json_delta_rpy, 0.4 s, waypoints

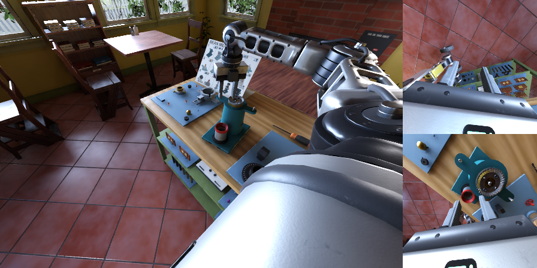R 421 -482 1014, 0 0 -100, -54 -84 0, 43. L 359 240 1003, 0 0 -100, 87 -50 -1, 52. Base. Head -42 47. Camera 99 -53 1340, 51 -46 -73, -67 -74 0

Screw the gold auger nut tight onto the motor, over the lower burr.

{"right": {"position": {"x": 40.1, "y": 32.4, "z": -3.9}, "rotation": {"roll": 0.1, "pitch": -0.2, "yaw": 17.2}}, "left": {"position": {"x": 0.4, "y": 0.1, "z": -0.2}}, "base": {"forward": 0.1, "left": 0.0, "turn_left": 0.0}}
